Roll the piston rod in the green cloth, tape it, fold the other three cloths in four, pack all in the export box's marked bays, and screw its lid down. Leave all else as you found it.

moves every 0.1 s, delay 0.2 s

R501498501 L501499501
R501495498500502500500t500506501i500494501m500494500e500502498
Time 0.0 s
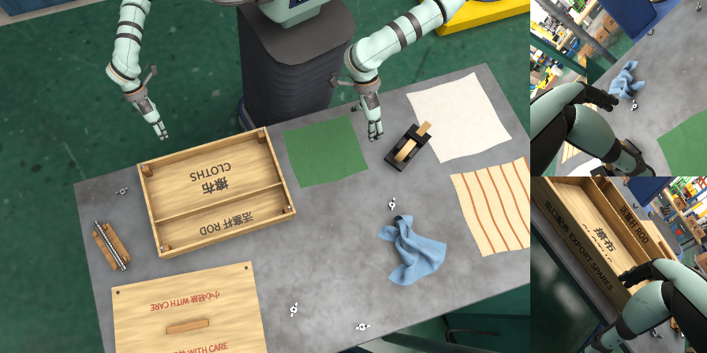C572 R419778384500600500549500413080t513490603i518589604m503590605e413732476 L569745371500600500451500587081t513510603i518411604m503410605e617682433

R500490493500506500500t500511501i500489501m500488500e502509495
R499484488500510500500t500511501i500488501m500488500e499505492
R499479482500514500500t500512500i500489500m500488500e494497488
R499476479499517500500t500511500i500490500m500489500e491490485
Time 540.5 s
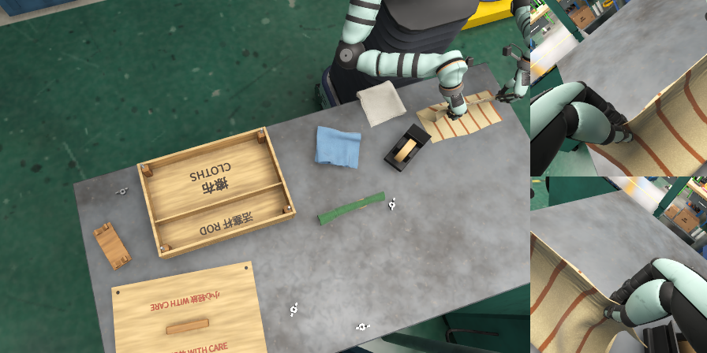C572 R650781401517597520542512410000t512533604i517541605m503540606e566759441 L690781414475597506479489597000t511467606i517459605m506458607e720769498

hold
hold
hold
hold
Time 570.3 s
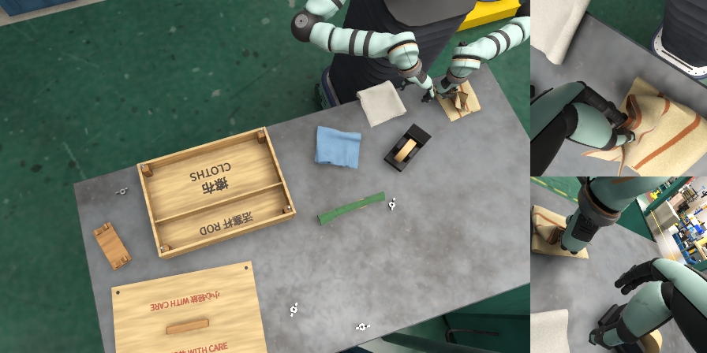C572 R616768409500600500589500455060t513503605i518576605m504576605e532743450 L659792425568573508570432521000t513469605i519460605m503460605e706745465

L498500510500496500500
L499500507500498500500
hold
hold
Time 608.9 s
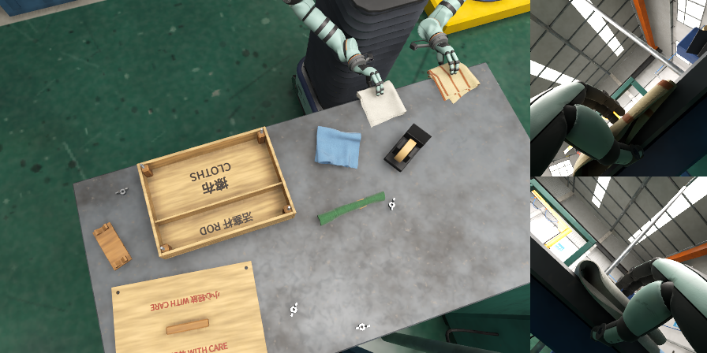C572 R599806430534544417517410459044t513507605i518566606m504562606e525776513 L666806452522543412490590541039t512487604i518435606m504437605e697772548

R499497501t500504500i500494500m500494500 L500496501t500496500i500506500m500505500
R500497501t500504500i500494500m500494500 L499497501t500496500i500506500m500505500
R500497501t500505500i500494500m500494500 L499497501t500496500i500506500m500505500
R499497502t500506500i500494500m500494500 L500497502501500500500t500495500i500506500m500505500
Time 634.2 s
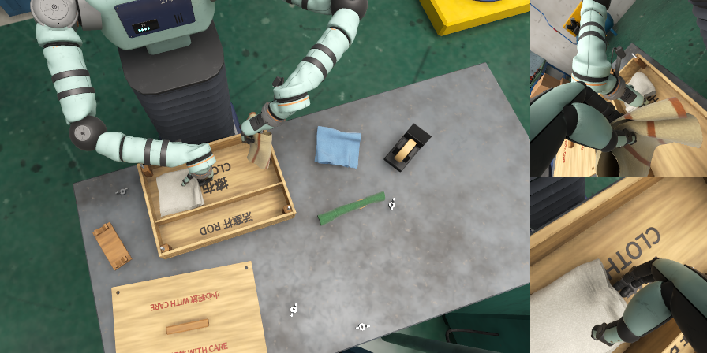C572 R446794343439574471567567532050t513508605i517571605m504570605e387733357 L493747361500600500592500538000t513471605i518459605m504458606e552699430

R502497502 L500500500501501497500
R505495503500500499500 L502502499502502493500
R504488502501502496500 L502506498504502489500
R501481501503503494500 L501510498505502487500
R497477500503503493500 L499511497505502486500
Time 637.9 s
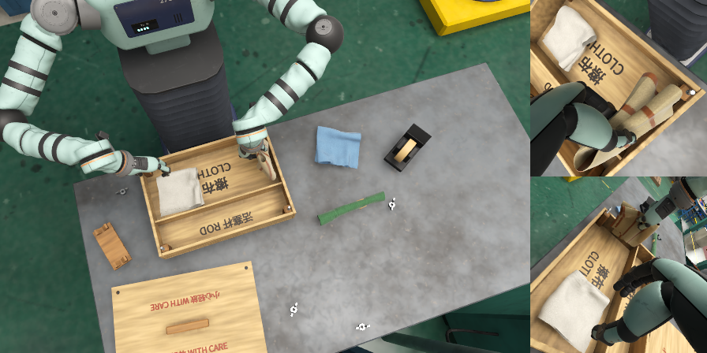C572 R424758338491600498599509514050t513508605i517571605m504570605e339727360 L500769360559579519575438525000t513471605i518459605m504458606e537699408

L495515500
L491513498
L489512497500500499500
L488511497
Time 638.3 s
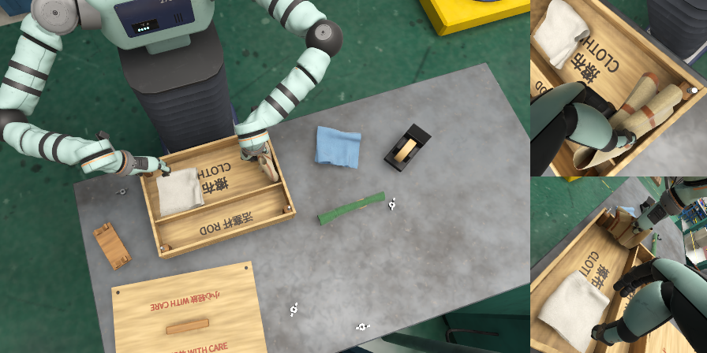C572 R424758338491600498599509514050t513508605i517571605m504570605e339727360 L499776359559579519575438524000t513471605i518459605m504458606e535703406

L488510497
L490508499
L494504500
hold
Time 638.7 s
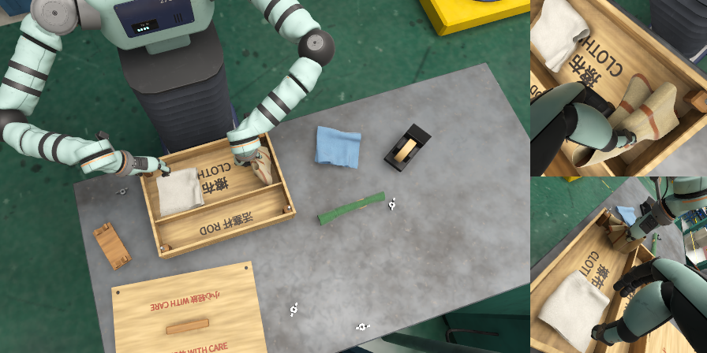C572 R424758338491600498599509514050t513508605i517571605m504570605e339727360 L494782358559578520574437524000t513471605i518459605m504458606e531707403

L500499501
L500499501
L500499501500500499500
hold
hold
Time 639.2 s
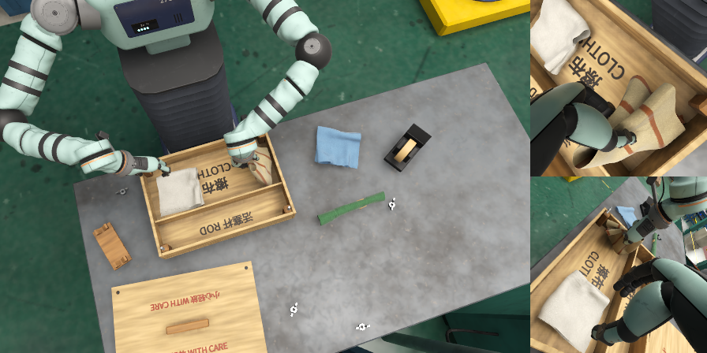C572 R424758338491600498599509514050t513508605i517571605m504570605e339727360 L493783357559578520574437524000t513471605i518459605m504458606e531707402

L495499500
L489500499
L484501497
L480501496500500499500
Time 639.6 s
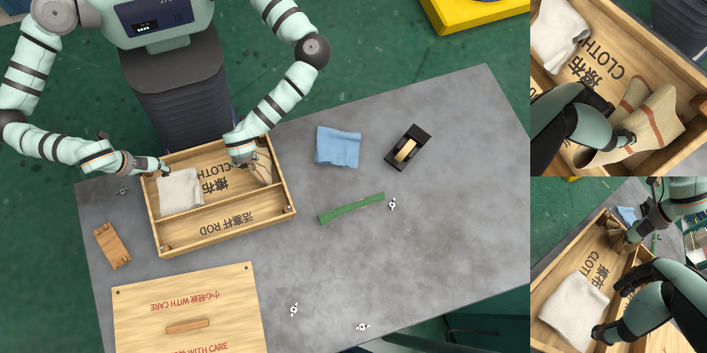C572 R424758338491600498599509514050t513508605i517571605m504570605e339727360 L491783357560578520574437524000t513471605i518459605m504458606e529708401

L477502495
L477503495
L478504496500500499500
L478505496
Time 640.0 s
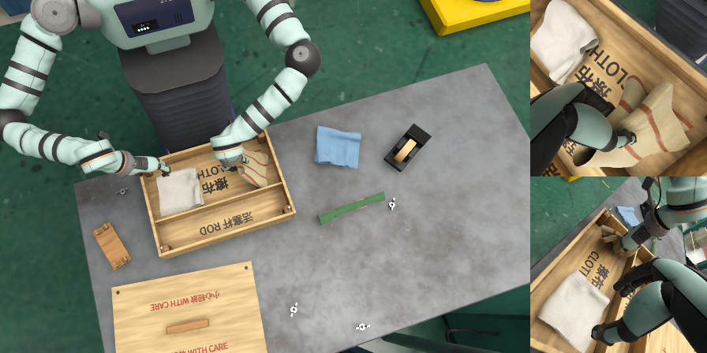C572 R424758338491600498599509514050t513508605i517571605m504570605e339727360 L482784354561577520573436524000t513471605i518459605m504458606e521709396

L478506495
L480507496500500499500
L485505498
L491502499
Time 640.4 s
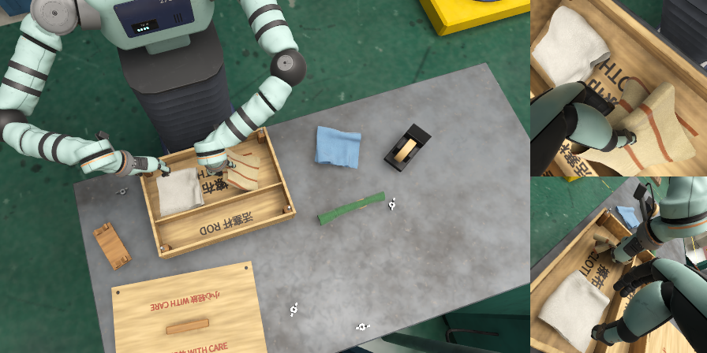C572 R424758338491600498599509514050t513508605i517571605m504570605e339727360 L473787352562576520572435524000t513471605i518459605m504458606e512712391

L497500500
hold
hold
L500499501
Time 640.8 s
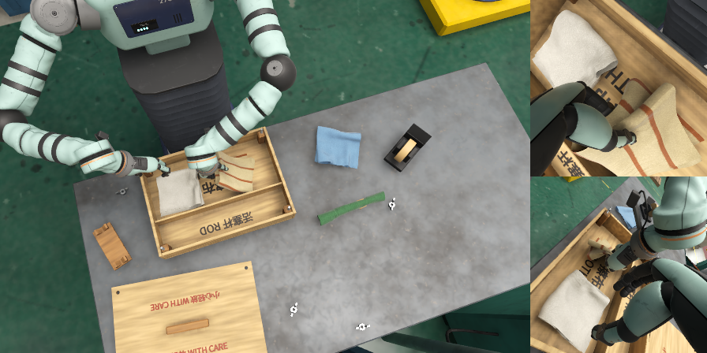C572 R424758338491600498599509514050t513508605i517571605m504570605e339727360 L469789351562575521572434524000t513471605i518459605m504458606e509713391

hold
L498500500500499500500
L495502499500497500500
L491504497500495499500
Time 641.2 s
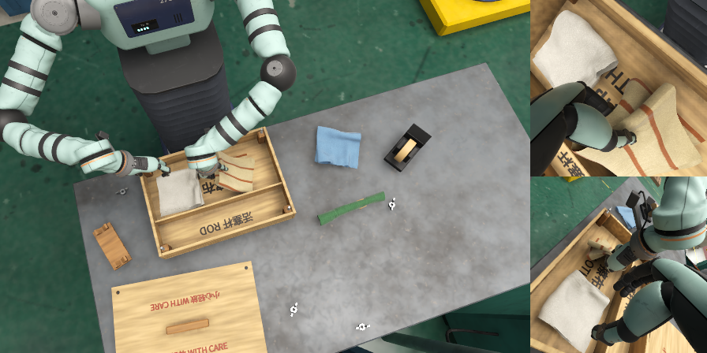C572 R424758338491600498599509514050t513508605i517571605m504570605e339727360 L469789351562575521572434524000t513471605i518459605m504458606e509714390

L488505496500494499500
L487506495500493499500
L487507495500492499500
L488508495501492498500
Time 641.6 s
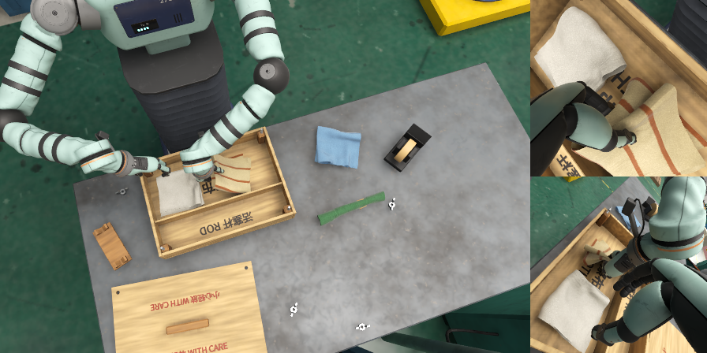C572 R424758338491600498599509514050t513508605i517571605m504570605e339727360 L464792349561575526569433529000t513471605i518459605m504458606e502716389

L489508496501492498500
L492505498500494498500
L495503499500497499500
L498501500500498500500
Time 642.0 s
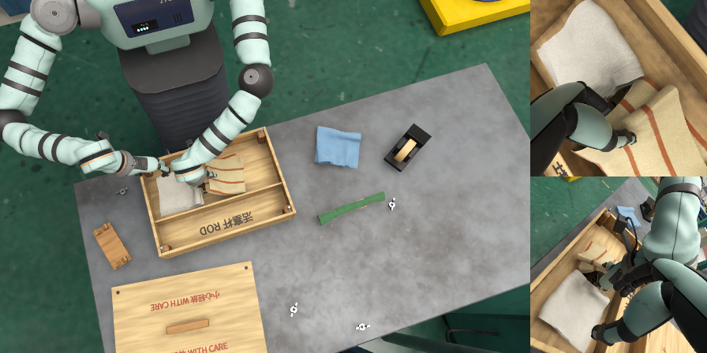C572 R424758338491600498599509514050t513508605i517571605m504570605e339727360 L459796346560572535563431536000t513471605i518459605m504458606e493719388

L500499501
L501498501499500500500
hold
hold
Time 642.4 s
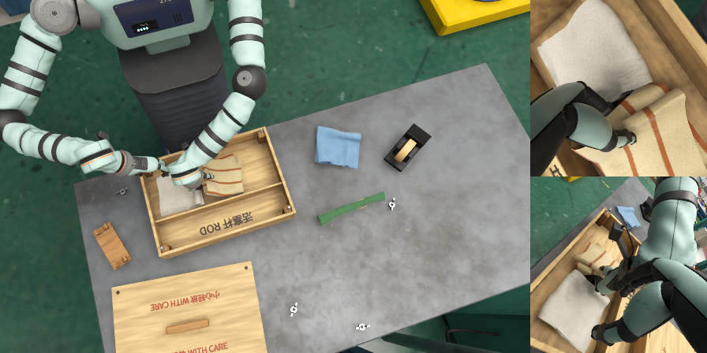C572 R424758338491600498599509514050t513508605i517571605m504570605e339727360 L458796346559572536561430537000t513471605i518459605m504458606e492720388

hold
hold
L501498502
L502498502
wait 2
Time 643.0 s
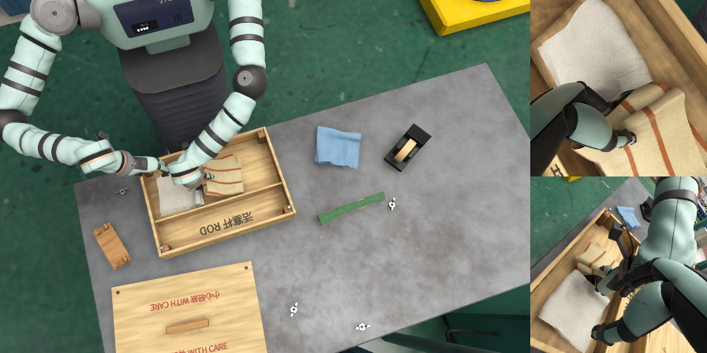C572 R424758338491600498599509514050t513508605i517571605m504570605e339727360 L458796346560572536561430537000t513471605i518459605m504458606e492720388

hold
hold
R497497501500502500500e499503501 Lt502480492i499511495m500505497
R494496501500503500500 L500498501501501500500t501494497i500495501m500493500
R490496501500505500500 L500499501501501499500t500511499i500483501m500484500
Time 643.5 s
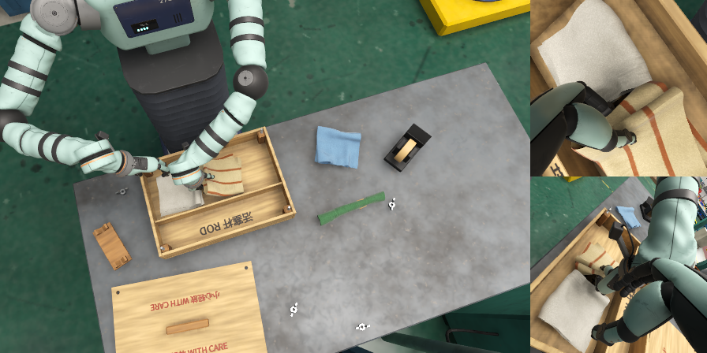C572 R423758338491600499599509512050t513508605i517571605m504570605e339727360 L458796346560572536561430537000t514471605i520459605m503457606e492720388

R487494500500506500500 Lt499517500i499475501m500480500
R486493500500507500500 L500499502500501499500t499520500i498478499m500484499
R486494501500507500500 L500499502501501499500t499512500m500488499
R486495501500507500500 L500499501501501498500t500505500i498495499
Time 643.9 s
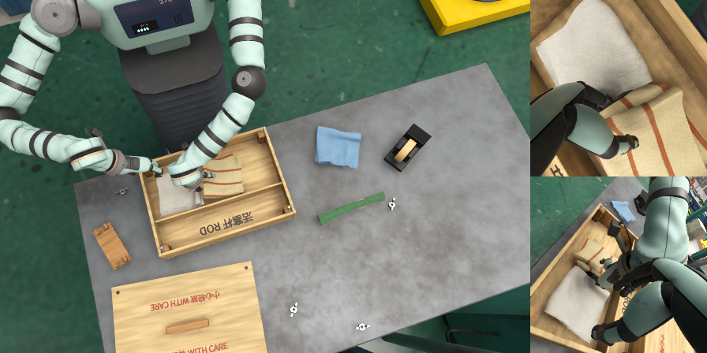C572 R418756338492600499600508504050t513508605i517571605m504570605e333725362 L458796346561571536561429536032t513484605i519438606m503440606e491720387

R486494500500507500500 Lt500501500m500494500
R486494500500507500500 L500499502500501499500
R487494500500507501500 L500499501m500495500
R491495500500505501500 L498496500500501501500
